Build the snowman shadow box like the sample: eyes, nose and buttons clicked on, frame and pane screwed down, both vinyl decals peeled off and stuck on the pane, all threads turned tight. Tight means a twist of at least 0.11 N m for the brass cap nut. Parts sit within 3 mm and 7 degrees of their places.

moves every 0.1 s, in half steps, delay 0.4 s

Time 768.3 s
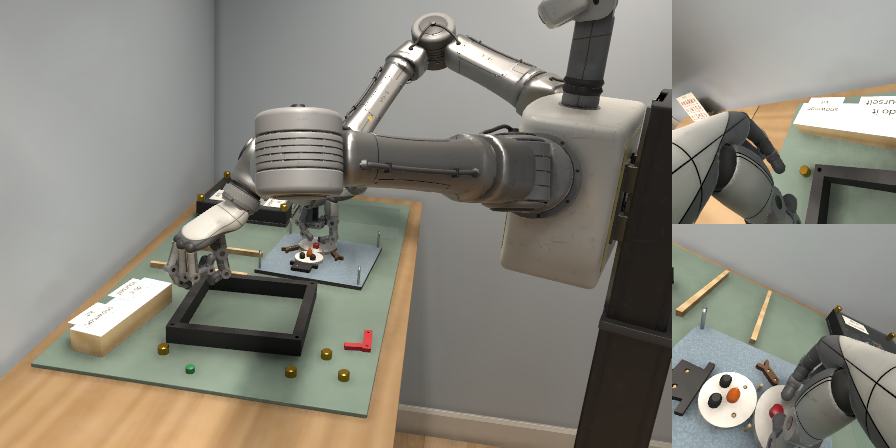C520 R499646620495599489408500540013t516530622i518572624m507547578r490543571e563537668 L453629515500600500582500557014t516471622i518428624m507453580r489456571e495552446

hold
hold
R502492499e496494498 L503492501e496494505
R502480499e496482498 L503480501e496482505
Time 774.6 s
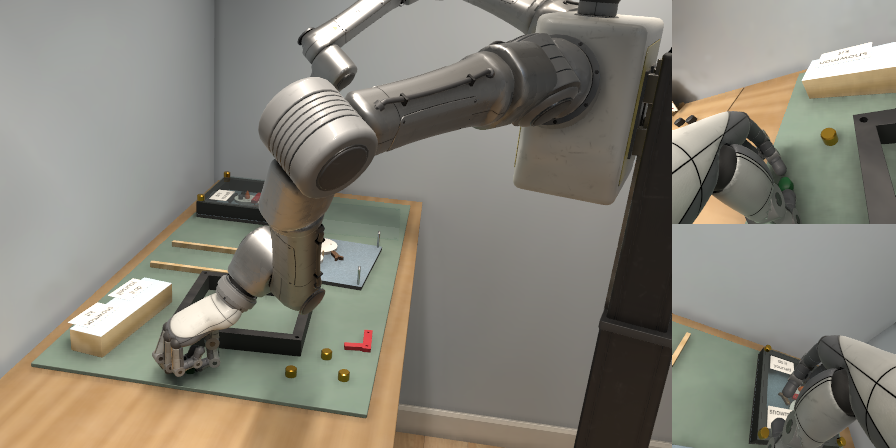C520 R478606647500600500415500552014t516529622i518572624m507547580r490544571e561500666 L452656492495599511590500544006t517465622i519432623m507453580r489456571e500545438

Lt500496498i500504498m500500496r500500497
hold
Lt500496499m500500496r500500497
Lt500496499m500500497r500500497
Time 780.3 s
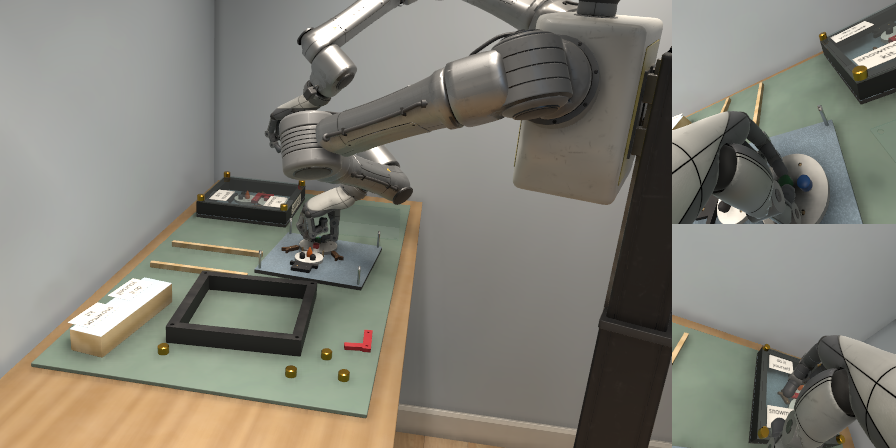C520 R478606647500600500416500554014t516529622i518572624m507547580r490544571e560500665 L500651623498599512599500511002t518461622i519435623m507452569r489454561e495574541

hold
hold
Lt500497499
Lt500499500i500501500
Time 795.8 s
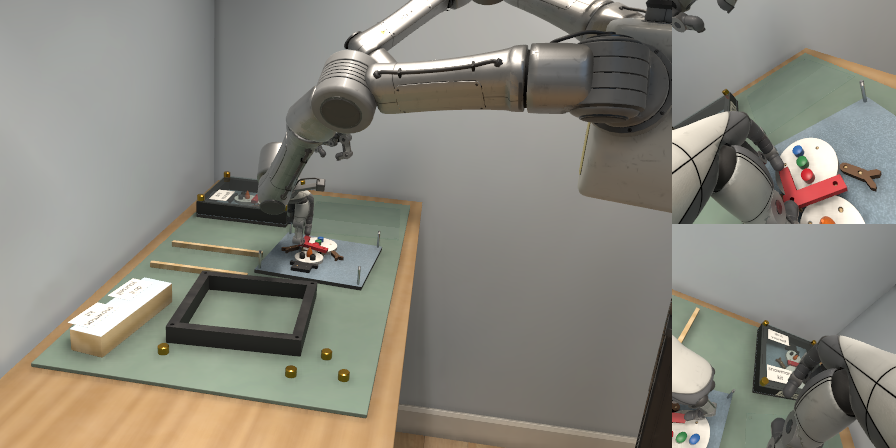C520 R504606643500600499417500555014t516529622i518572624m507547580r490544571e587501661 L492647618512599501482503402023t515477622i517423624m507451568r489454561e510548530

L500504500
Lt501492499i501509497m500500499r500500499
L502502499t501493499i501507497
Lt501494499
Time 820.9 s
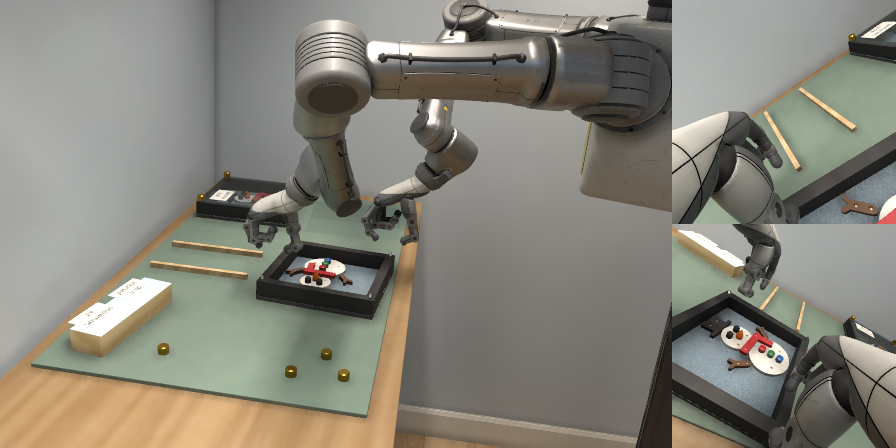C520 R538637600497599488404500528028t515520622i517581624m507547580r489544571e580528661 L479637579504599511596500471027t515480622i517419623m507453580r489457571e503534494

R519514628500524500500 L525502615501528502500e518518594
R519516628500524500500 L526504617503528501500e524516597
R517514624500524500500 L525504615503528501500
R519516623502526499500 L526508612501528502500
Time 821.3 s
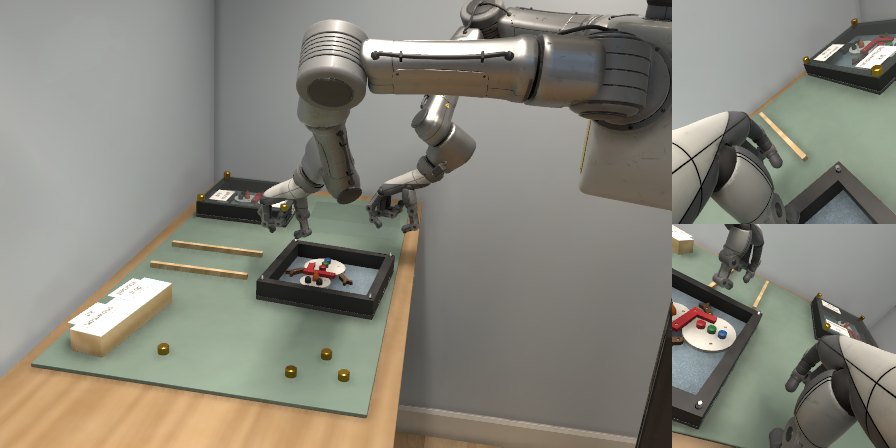C520 R541640627494599489409500542028t515520622i517581624m507547580r489544571e595527675 L483637604505599510589500454027t515480622i517419623m507453580r489457571e504536513

R519514623503526501500e544496523 L524510609501526502500
R519512623503524501500 L521512599503522501500
R517510624502522499500 L519516588503518501500
R515510614500520500500 L515518573501514502500
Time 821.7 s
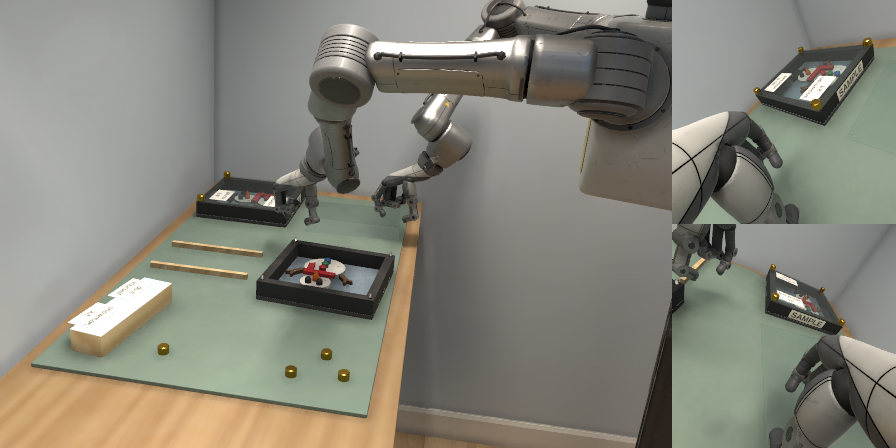C520 R545644655493599490419500558028t515520622i517581624m507547580r489544571e608526684 L489639630508599509577500436027t515480622i517419623m507453580r489457571e510539534

R516508602501516502500e532516516 L512522556501512502500e551552556
R514504587503512501500e525516511 L509524536503508501500e540560532
R512502572503510501500 L505528516503504501500e532556519
R508500553502508499500 L501518502e519538512
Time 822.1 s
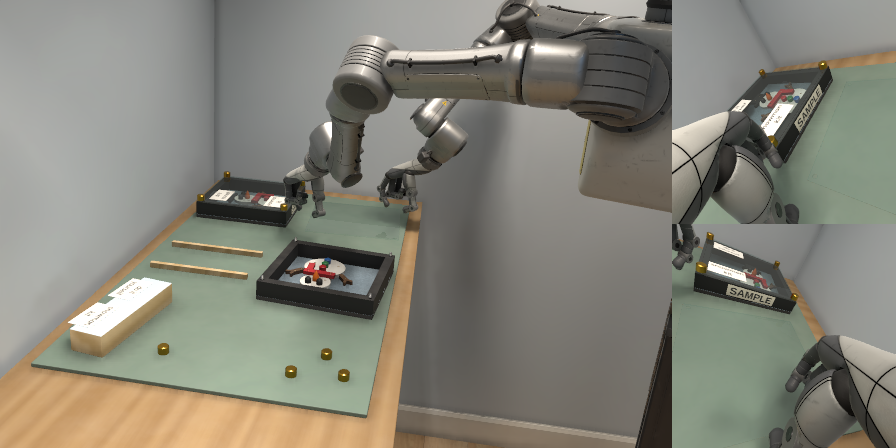C520 R549647683491599491430500571028t515520622i517581624m507547580r489544571e617526688 L493643650509599508567500426027t515480622i517419623m507453580r489457571e521545553

R504498539500506500500 Le508518507
R503498521
hold
hold
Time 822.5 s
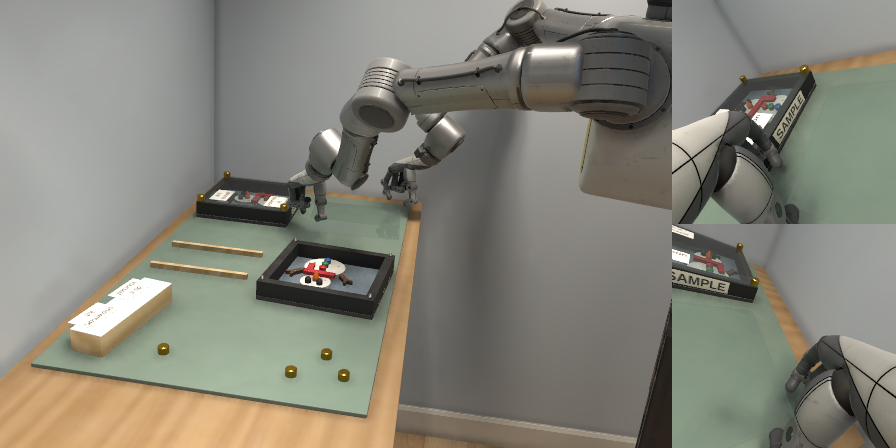C520 R551649700491599492436500576028t515520622i516581624m507547580r489544571e622527690 L494648657510599508563500422027t515480622i517419623m507453580r489457571e527555557

hold
hold
hold
L502498492
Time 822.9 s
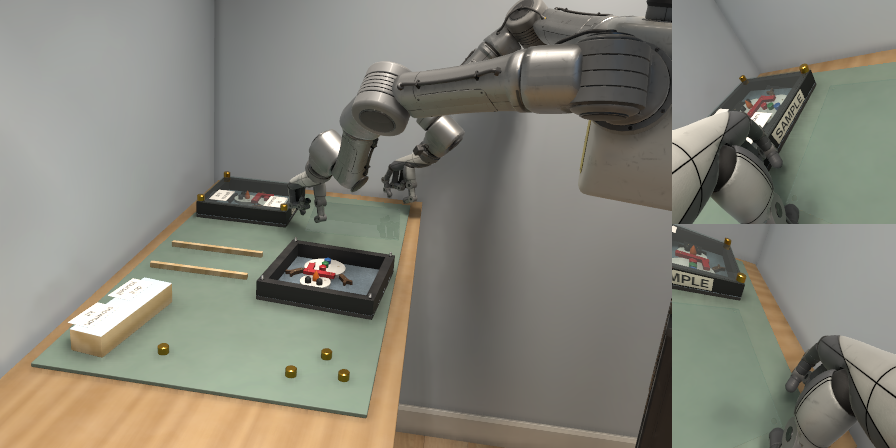C520 R551649703490599492437500577028t515520622i516581624m507547580r489544571e622527690 L494648657509599508563501423027t515480622i517419623m507453580r489457571e527555557

R501496495 L503498489
R500496493 L503498489
hold
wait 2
R502516499 L504516495
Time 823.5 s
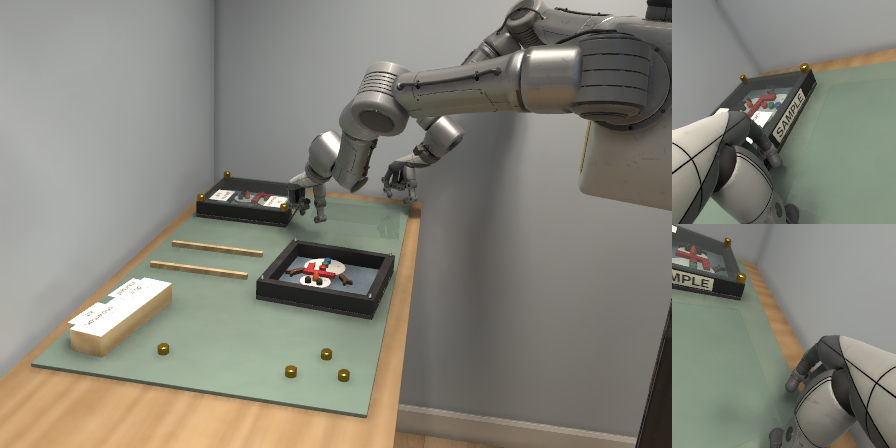C520 R551649703490599492437500577028t515520622i517581624m507547580r489544571e622527690 L494649656509599508564501423027t515480622i517419623m507453580r489457571e526555556

R502532499 L504532495
R503532498 L504532495
R503524498 L504522495
R502514496 L504512495e517528506
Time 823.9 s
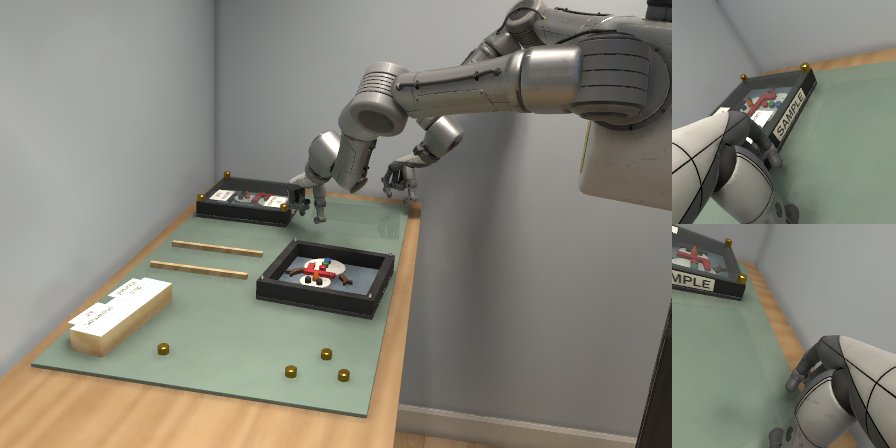C520 R551650703490599492437500577028t515520622i517581624m507547580r489544571e622528690 L494650656509599508563501423027t515480622i517419623m507453580r489457571e527556556

R501504497 L503504494e511522503
Le506514503
R502500496 L503500494
hold
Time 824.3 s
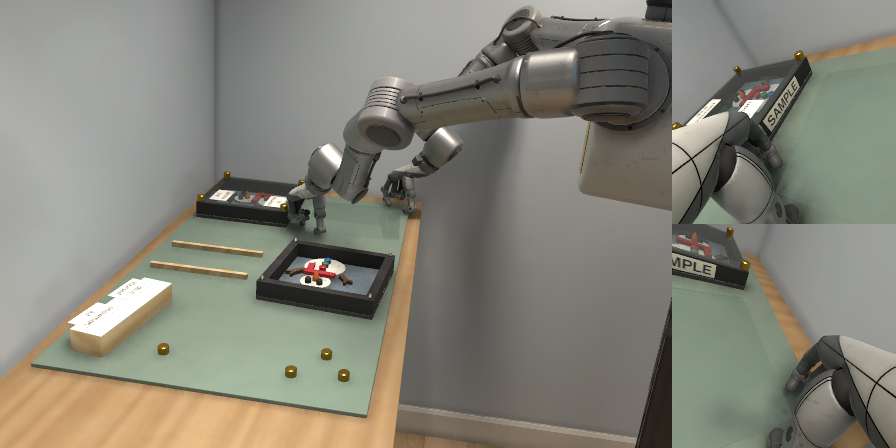C520 R551656703490599492436500577028t515520622i516581624m507547580r489544571e621533690 L494656656509599508563501423027t515480622i517419623m507453580r489457571e530563557

hold
Rt500503500i500497500 Lt500497500i500503500
Rt501505500i501495500 Lt501496500i501505500
hold
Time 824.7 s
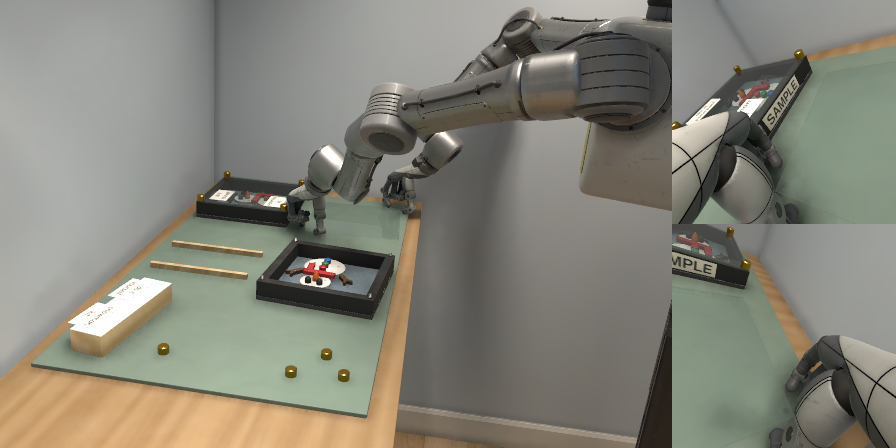C520 R551656703490599492437500577028t515520622i516581623m507547580r489544571e621534690 L494656656509599508563501423027t515480622i517419623m507453580r489457571e531564557

Rt501504500i501495500 Lt501496500i501505500
R501500497t500504500i500495500 Lt500496500i500504500
Li500504501
Rt500499500i500496500 Lt500496501i500504501
Ri501496500 Lt501496501i501504501
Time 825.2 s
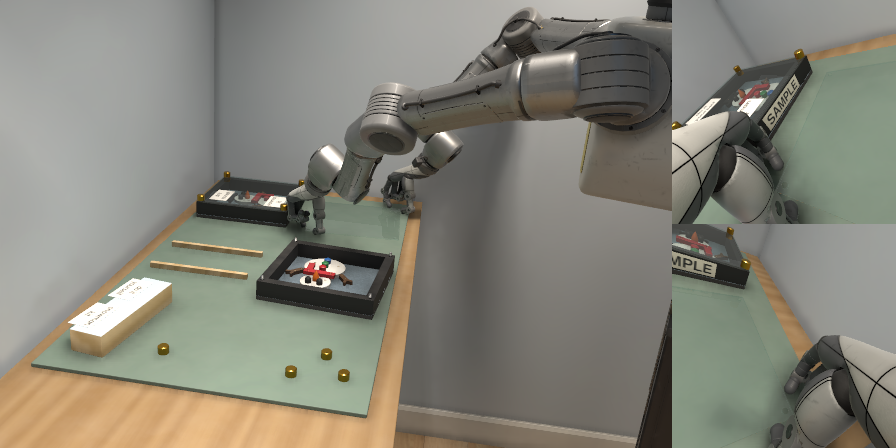C520 R551656703490599492437500577021t515525622i517577623m507547580r489544571e621534690 L494656656509599508563501423021t515476622i518424623m507453580r489457571e531564557

R501502497i501495500 L505502493t501496500i500499500
L505502493t500498499i500502499
R502500496i500496500 L506500494t500496499i500505498m500500498r500500498
Ri500495500 Lt500493498i501509497m500500496r500500497
L504498495t500493498r500500497
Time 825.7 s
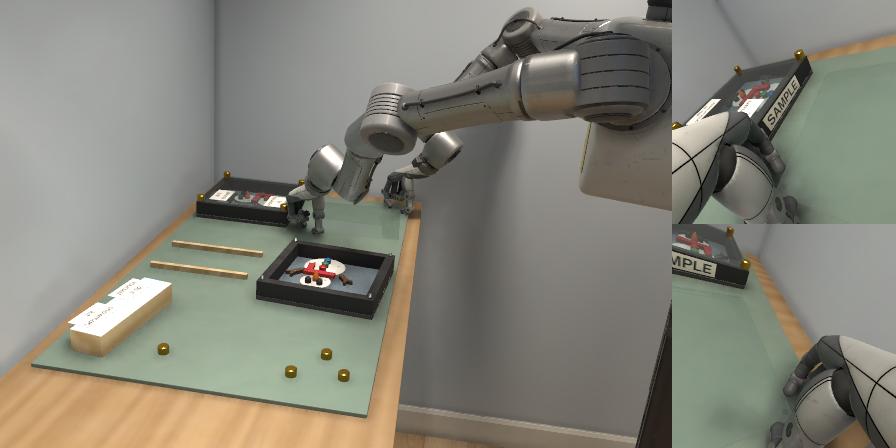C520 R551656703490599492437500577019t515525622i518573623m507547580r489544571e621534690 L494656656509599509563501423016t516472623i518428624m507453580r489457571e531564557

R501502495i501495500 Lt500493498i501507498m500500497r500500497
Rt500501500i501495500 L504498495t500496499i500504499m500500497r500500497
R501500495 Lm500500497r500500497
Rt500501500i500495500
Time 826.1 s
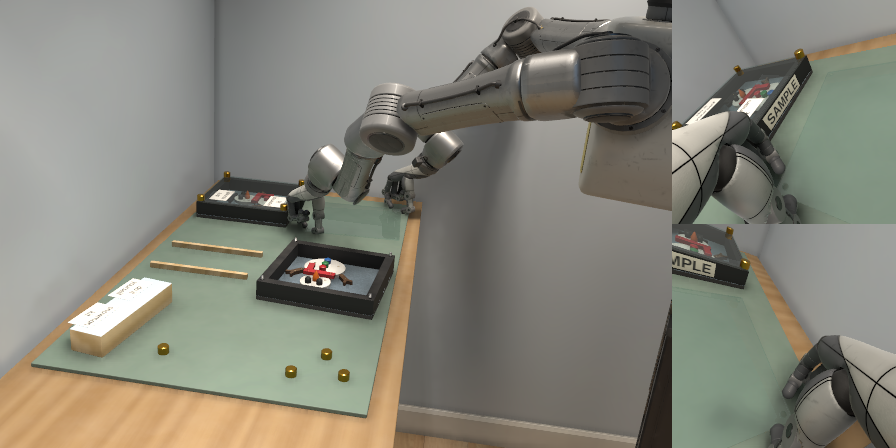C520 R551656703490599492437499577019t515523622i518570624m507547580r489544571e621534690 L494656656509599508564501423014t516471622i518429623m507453576r489457568e530564557

Ri500494500 Lm500499498r500499499
L504500495
Ri501494500
Rt500502499i501493499
L504498495
Rt500502499i501493499
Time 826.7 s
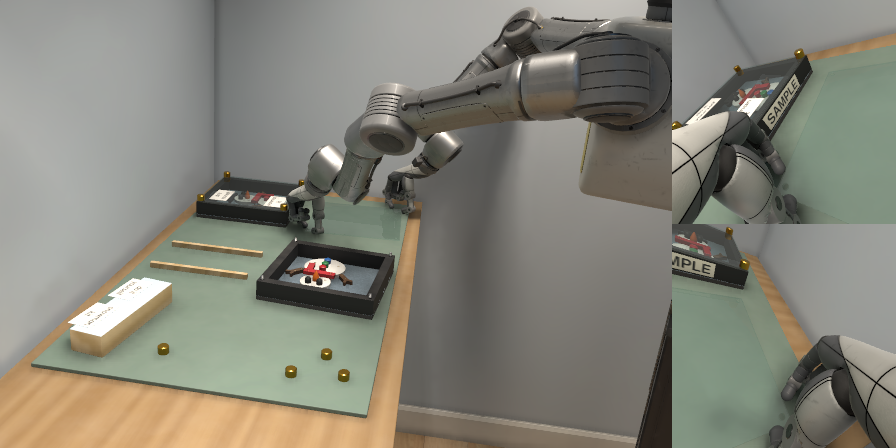C520 R551656703490599493437499577019t515522623i518567625m507547580r489544571e621534690 L494656656509599508563501423014t516472622i518430623m507452572r489456564e531564557

R500500493t500502499
Ri501493499
R500500496500500500500t500502499i501493499
Rt500502500
Rt500502500i501493499
R500500493t501504499i501496498
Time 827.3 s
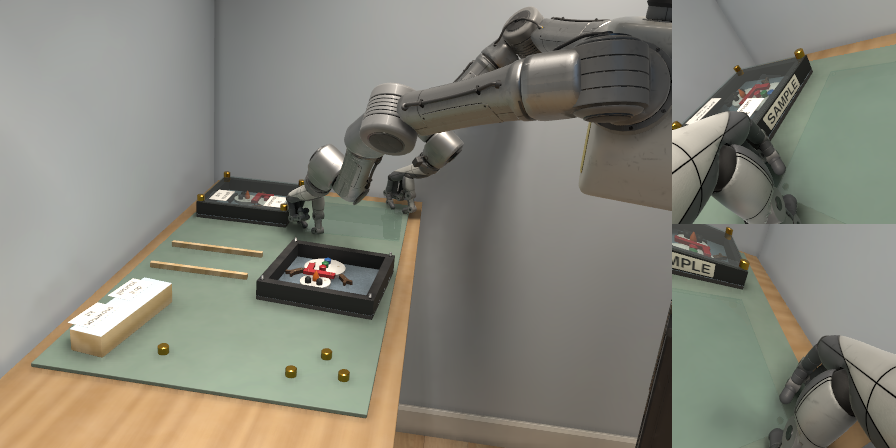C520 R552656703490599493437499577020t514519623i519562625m507547580r489544571e621534690 L494656656509599508563501423014t516472622i518430623m507452572r489456564e531564557

Rt501507499i501494497m500500498r500500498
Rt501511498i502492495m500500496r500500497 L507500496
Rt501511498i502491495
Rt501511498m500500497r500500497
Rt501510498m500500497r500500497 L505498497
Rt501510499m500500497
Rt501510499m500500497r500501497
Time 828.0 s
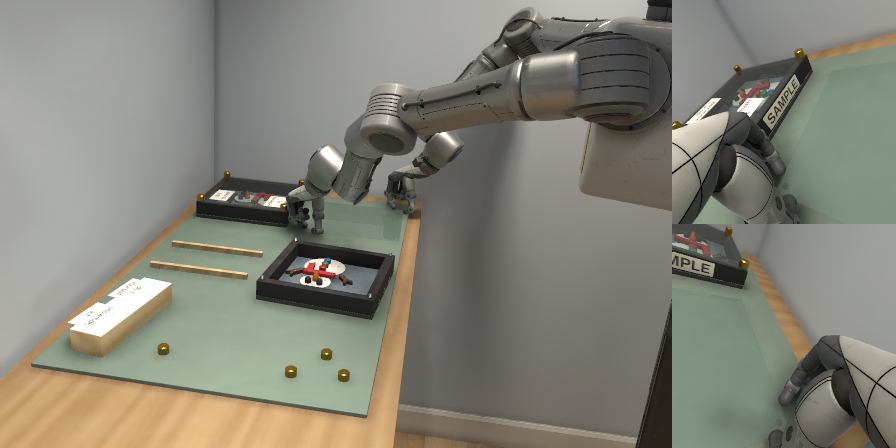C520 R552656703490599493437499578019t514519622i519561624m507547576r489544568e621534690 L494657656509599508563501423014t516471622i518430623m507452572r489456564e531564557

Rt501510499m500500497r500501497
R497496495 L507496496
R497490495t501510499m500500497r500501497 L506488494500500500500
R498482492 L506482494
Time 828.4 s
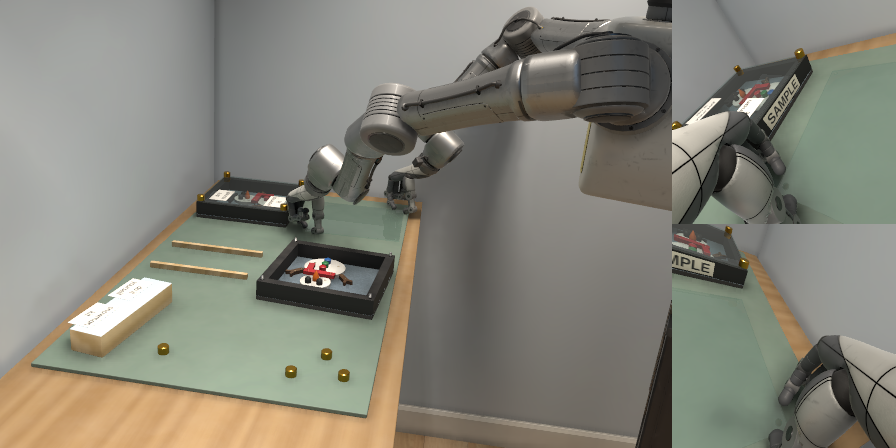C520 R552656703490599493437499578019t515519622i519561624m507547573r489544565e621534690 L494656656509599508563501423014t516472622i518430623m507452572r489456564e531564557

R497476488 L505478493
R496470481t501510498m500501498r500501499 L503472482
R495464471 L502464471t500495499i500504499
R491460452 L495460456499502498500
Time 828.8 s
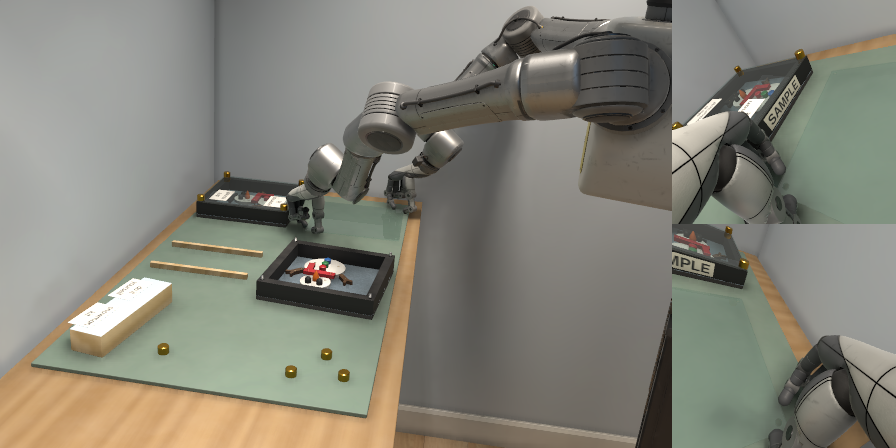C520 R552655703490599493437500578018t515519623i519561624m507547570r489546561e622533690 L494655655509599508563501423014t516471622i518430623m507452572r489456564e529562556

R488456433500502500500 L492458438
R486458416 L490460423t501494499i501505499r500499499e449456428
R483464403500502500500 L487466410502504499500t501493498i501506498m500500499r500499498e450462423
R482470394500504500500e458494483 L484472405t500492498i501507498m500500498
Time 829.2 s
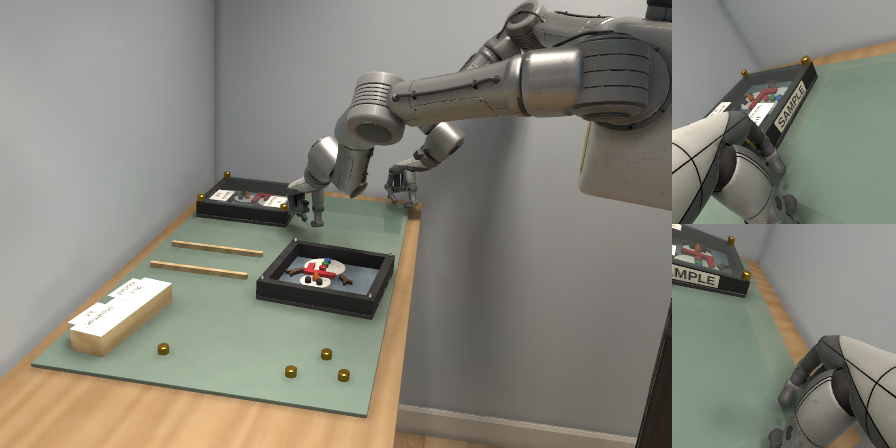C520 R551648698490599493437499578019t515520622i519561624m507548568r489547560e623528691 L493649650509599508563501422014t516471622i518430623m507452572r489456564e521556549

R483476392e451502480 L485478402499504498500t500491498i501508497m500500497r500499498
R483480392500502500500e444506475 L485482402
R483486392498502501500e439510471 L485486402499504498500
R482488390498502501500 L482488402501504497500t501491498m500499499r500499498
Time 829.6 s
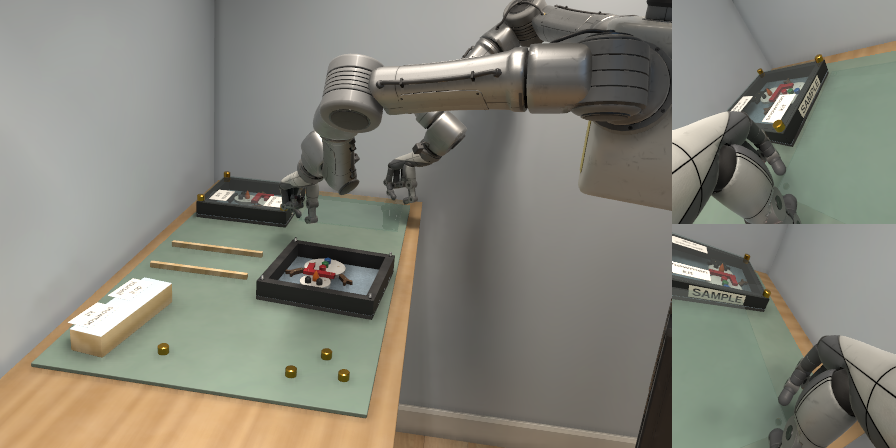C520 R548641679490599493439499579019t515520622i519561624m507548568r489547560e618525689 L489641632508599508562502421013t516471622i518430623m507452571r489455563e510548530

R484488389500504500500 L482490402501504497500
R484490389 L484492401499504498500
R484494389500502500500 L484496401499504498500
R484498389498502501500 L484498401499504498500
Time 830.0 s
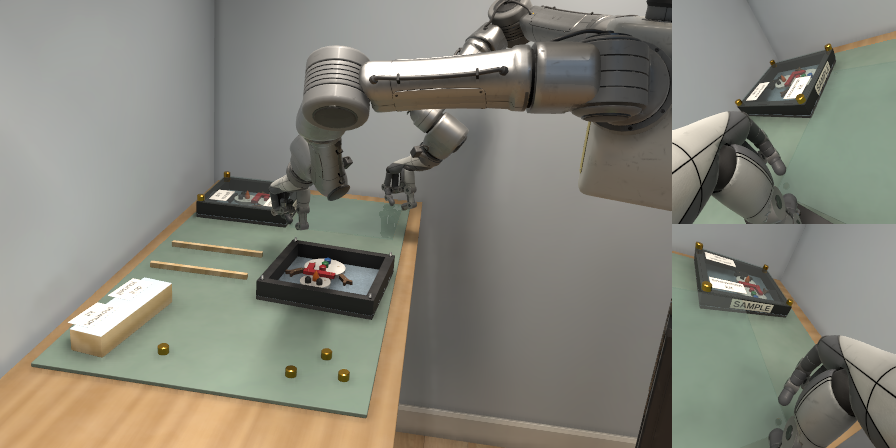C520 R545639656490599493441500581019t515520622i519561624m507548568r489547560e607526683 L485639611508599508560502420013t516470622i518430624m507452569r489454561e504544510

R483498392498504501500 L485498402499504498500
R485500395 L486502404499504498500
R484502398500502500500 L486504409499504498500
R485506407 L487506415e509486448
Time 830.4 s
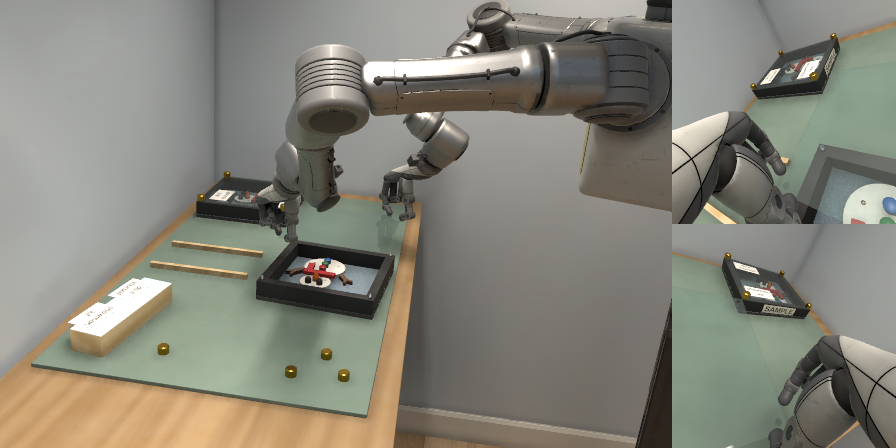C520 R542638633490599494443499582019t515520622i519561624m507548568r489547560e592532673 L480638590509599508558501418013t516470623i518430624m507451568r489453560e503542490

R488508419499502503500 L490506427500502500500e511490455
R491508436 L493508444500502500500
R494512455 L497514460
R496512473 L500512477
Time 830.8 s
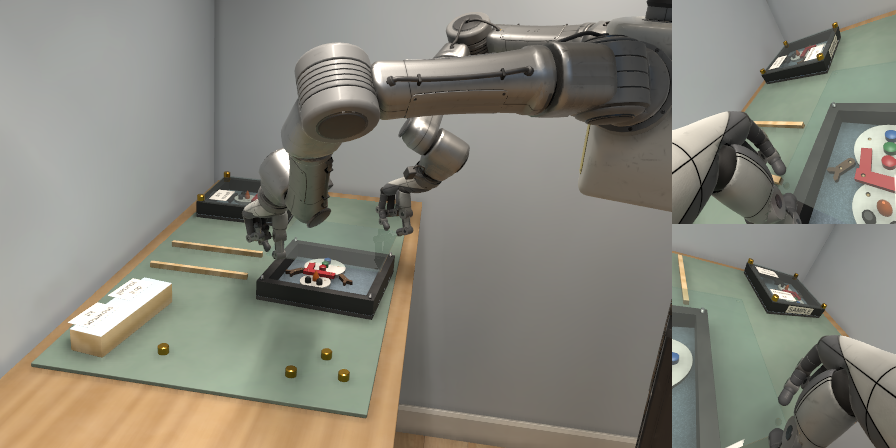C520 R539639612490599494445500583019t515520622i519561624m507548568r489547560e579539659 L476639569509599507556501417013t516470623i518430624m507451568r489453560e505539475

R497504488
hold
hold
R501500502 L507500505
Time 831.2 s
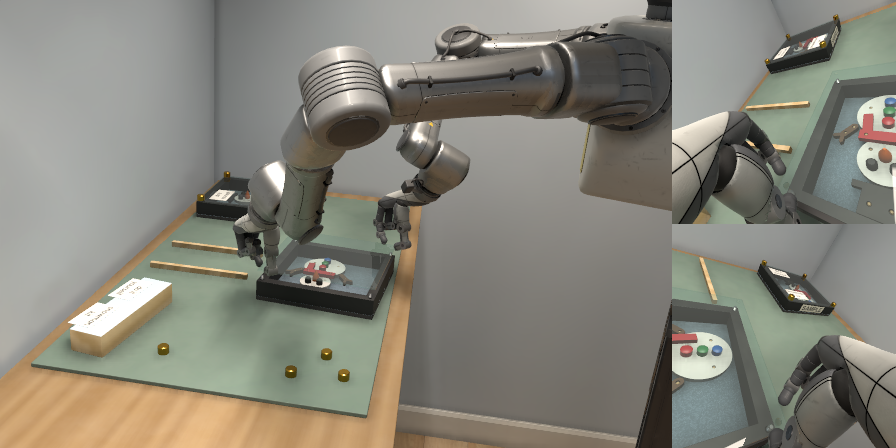C520 R537642601490599494445499584019t515520622i519561624m507548568r489547560e574544651 L474642560509599507555501417013t516470623i518430624m507451568r489453560e507540468

R500502504 L507502508
R500502504 L506504506
R499502503 L505502504
R500502500 L506502503
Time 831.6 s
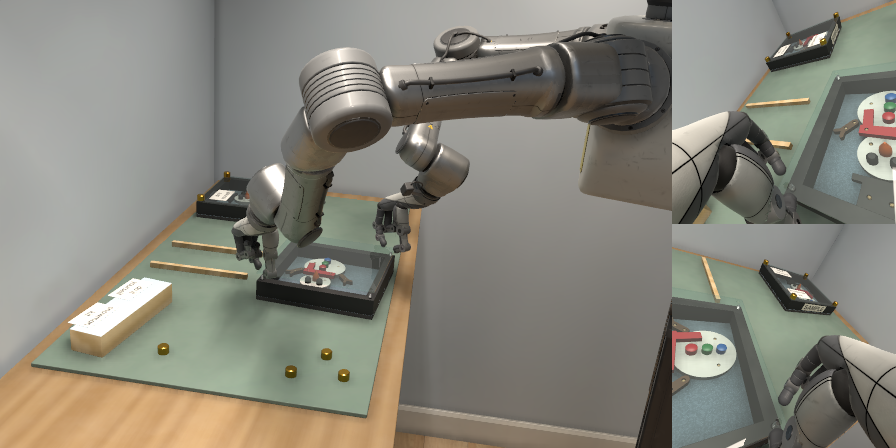C520 R537642601490599494445499584019t515520622i519561624m507548568r489547560e574545651 L474642560509599507555501417013t516470623i518430624m507451568r489453560e507540468

R499502498 L505502501
R499504498 L505502501
R500504500 L505504501
R500504500 L505506501
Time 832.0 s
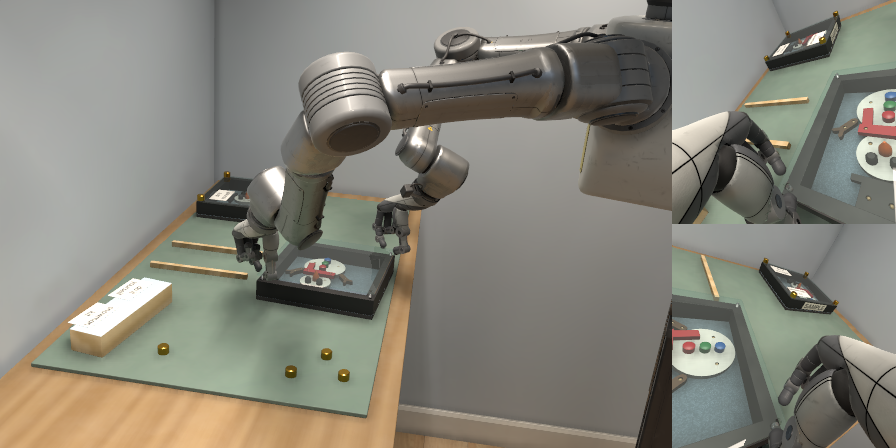C520 R537644602490599494445499584019t515520622i519561624m507548568r489547560e574545651 L474644560509599507555501417013t516470623i518430624m507451568r489453560e507542468

R500504500 L506504503
hold
L505498501
hold
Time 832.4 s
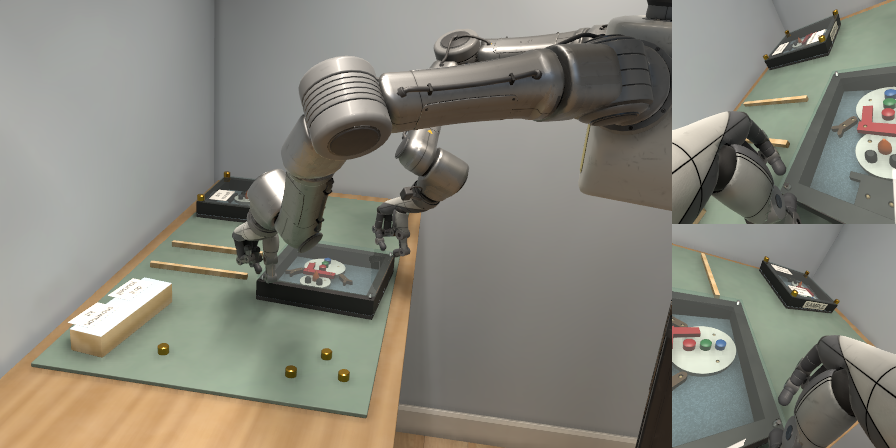C520 R537645602490599494445499584019t515520622i519561624m507548568r489547560e574546651 L474645560509599507555501417013t516470623i518430624m507451568r489453560e507543469

hold
Rt501509498i501493496m500500501 Lt500493498r500501501
Rt501508499i500502498m500500505r500498504 Lt500498499i500502499m500501505r500502505
Rt501506500i498512499m500499506r501497507 Lt499504500i499495500m500501509r500503509
Rt501504500i498515500m500498509r500498507 Lt499506500i499493500m500500508r500501508
R498496501500500500500t500503500i498514500m499499508r500499506 Lt499507499i499492500m500500507r500501506
R500498500i499507500m499500506r500500505 Lr500501504
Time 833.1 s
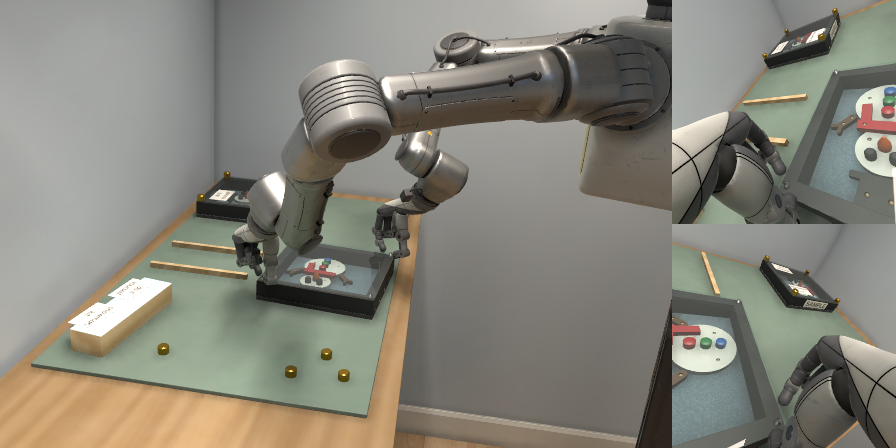C520 R537646602490599494445499584018t515520622i519561624m507548568r489547560e574547651 L474646560509599507555501417013t516470623i518430624m507451568r489454560e508544468

Rt501503500i500502500 Lt500501500i500499500m500501503r500501502
Rt501504499m500501501
R500496500
L503496501
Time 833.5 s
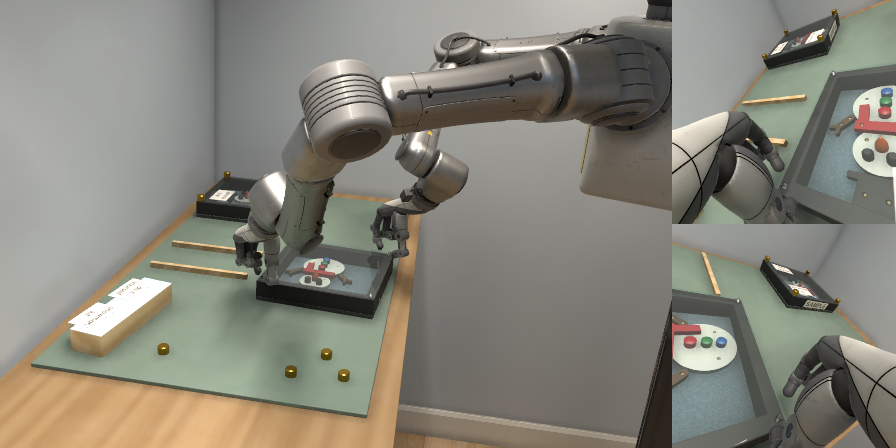C520 R537646602490599494445499584023t515523623i517576623m507546578r489544569e574547651 L475646560510599507555501417022t515476622i517423624m507452578r489456570e508544469

R501490502 L503490501
R503484501t501503499 L503484501
R503474501 L503474501
R503462501 L503462501
R503454501 L503454501
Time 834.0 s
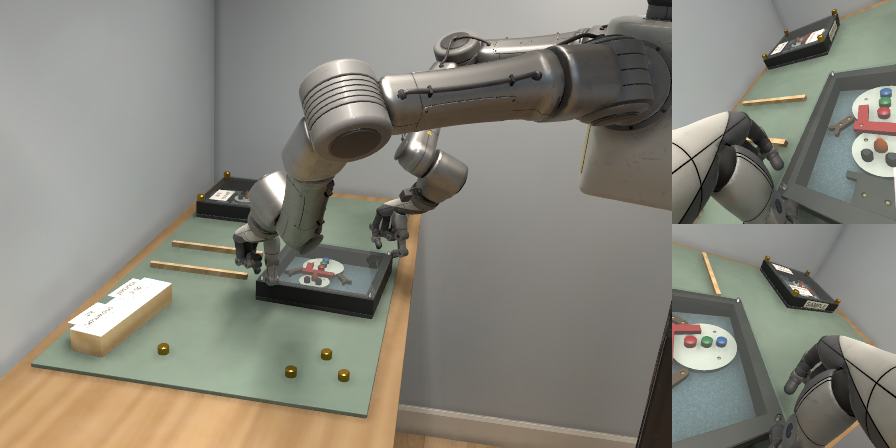C520 R537645602490599494445499583022t515524622i517577624m507547580r489544571e574546651 L475645560510599507555501417022t515476622i517423624m507453580r489457571e507543469

R503452501 L503452501
R501462502t500501500 L503464501
Rt500499501 L503482501
R503496501t500498501
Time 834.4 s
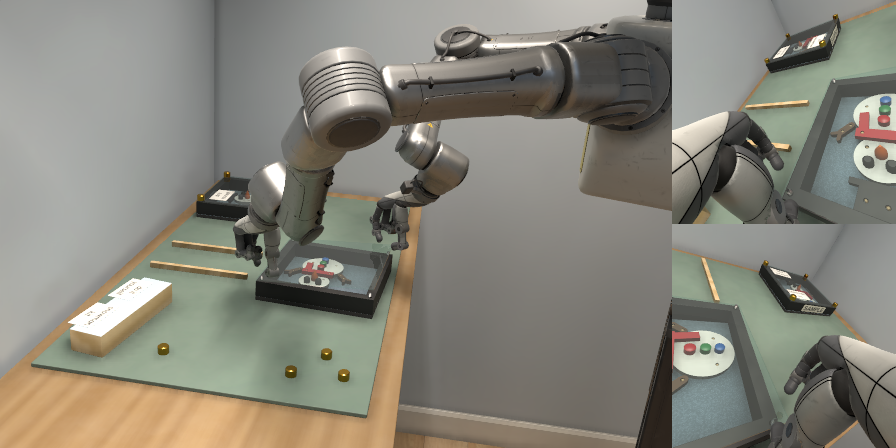C520 R537639601490599494445499583020t516526622i517577624m507547580r489544572e574541652 L474639560509599507555501417022t515476622i517423624m507453580r489457571e507536468

L503498501
hold
hold
hold
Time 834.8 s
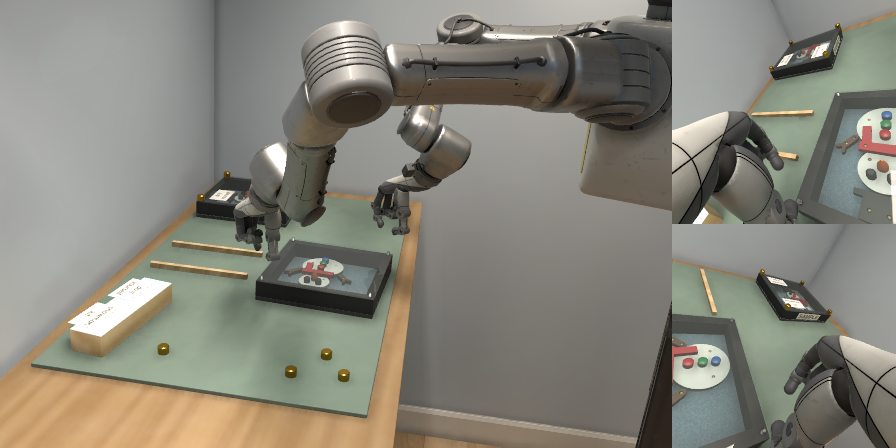C520 R537633602490599494445499584020t516526622i517577624m507547580r489544572e574537653 L474633560509599507555501417022t515476622i517423624m507453580r489457571e507532468

R504498502 L505498504
R505500504 L504498507
hold
hold
R503498501
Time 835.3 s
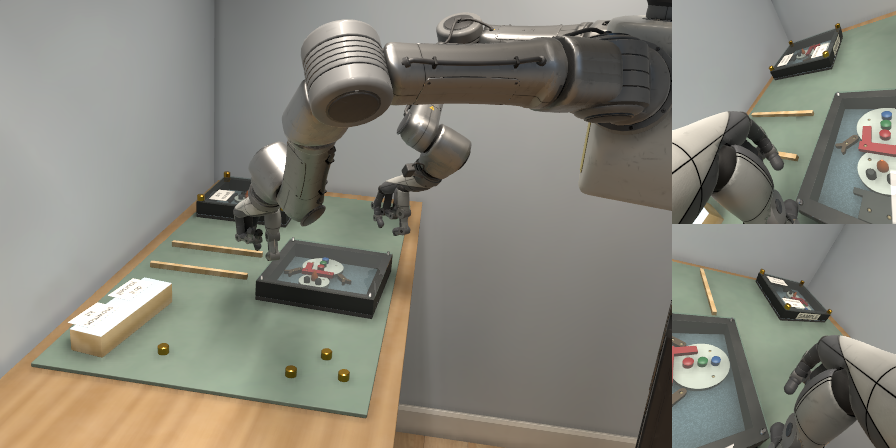C520 R537633602490599494445499584021t515525622i517577624m507547580r489544572e574537653 L475633561510599507555501417022t515476622i517423624m507453580r489457571e507532468

hold
B500500501
B502503511
B506508526
B510513542
L497502495 B512517555
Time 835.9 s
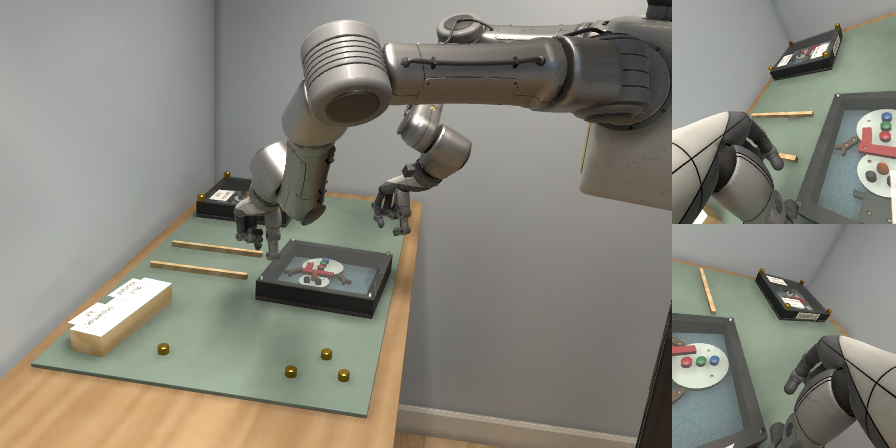C520 R537633602490599494445499584021t515525622i517577624m507547580r489544572e575537653 L475633561510599507555501417022t515476622i517423624m507453580r489457571e507532468

L498500497502500499500 B513520563
B514521565
L506496499 B513519561
B511516553
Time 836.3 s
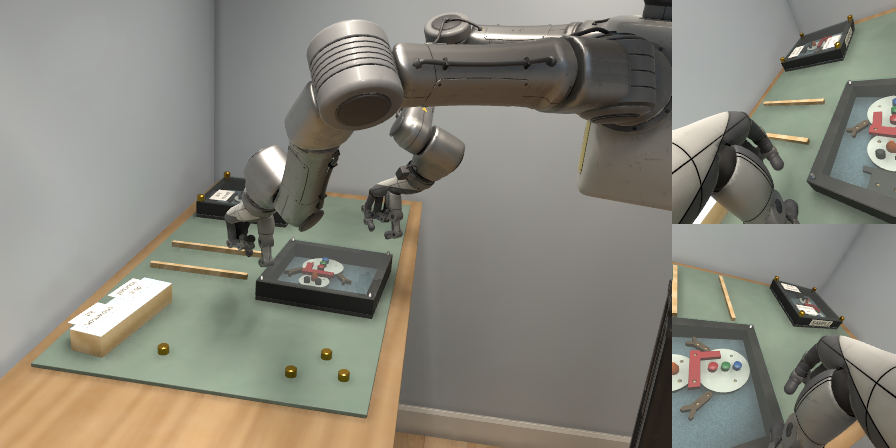C520 R527633590490599493437500578021t515525622i517577624m507547580r489544572e556537641 L469633543509599507563500422022t515476622i517423624m507453580r489457571e511532449

B509512540
B505507523
hold
hold
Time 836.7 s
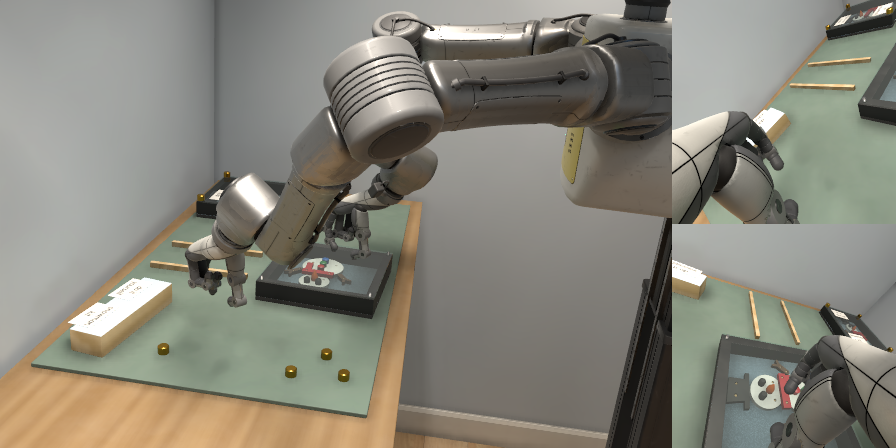C520 R510633559492599491424499564021t515525622i517577624m507547580r489544572e529537617 L462633502508599510577501436022t515476622i517423624m507453580r489457571e521532420

hold
hold
hold
hold
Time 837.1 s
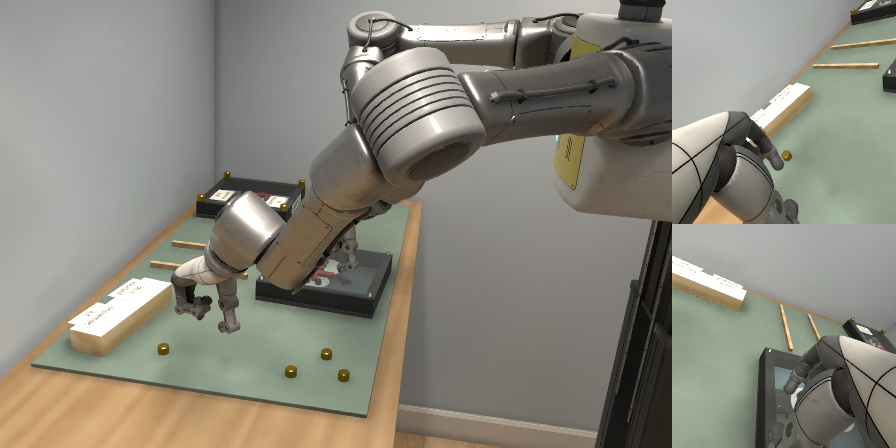C520 R506633550492599491420499560021t515525622i517577624m507547580r489544572e524537612 L461633491507599510580501440022t515476622i517423624m507453580r489457571e524532414

hold
hold
hold
Rt499498502i500503503m500500502
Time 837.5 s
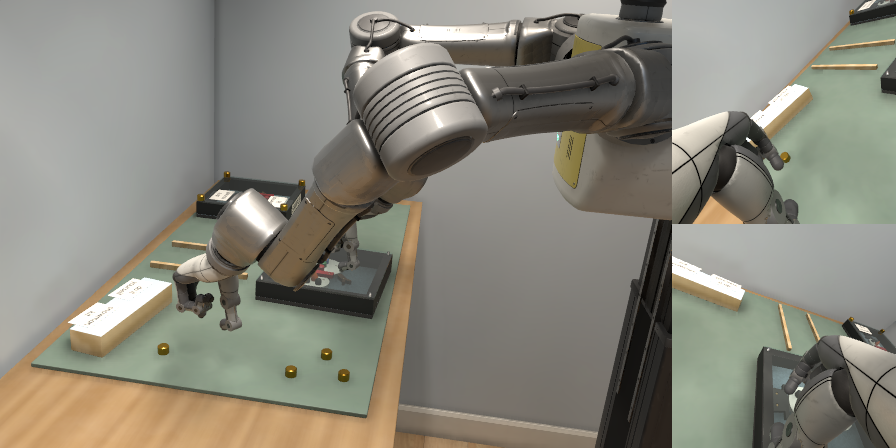C520 R506633550492599491420499560021t515525622i517577624m507547580r489544572e524537612 L462633491507599510580501440022t515476622i517423624m507453580r489457571e524532414

Rt498490508i501513510m499503519
Rt495478512i502525512m499518541
Rt494471509i505528508m500553550
Rt496475503i507520502m500556536
